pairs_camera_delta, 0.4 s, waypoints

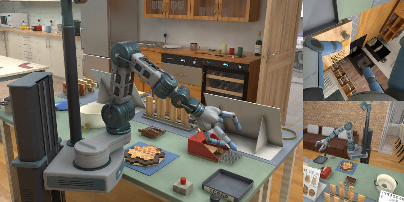R 316 138 1286, 78 59 21, 63 -73 -27, 70, tips 0 -44 158, 124 0 138, 0 44 158, -124 0 138. Base. Camera 765, 0 -95 -31

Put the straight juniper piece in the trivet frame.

position x=+0 y=+1 z=-5 rotation rx=-0.3 ry=+0.6 rz=-0.4 grip=-1 thumb thumb_x=+0 thumb_y=+0 thumb_z=+0 index index_x=-1 index_y=+0 index_z=+1 middle middle_x=+0 middle_y=+0 middle_z=+0 ring ring_x=+0 ring_y=+0 ring_z=+1 | base forward=+0 left=+0 turn_left=+0.0
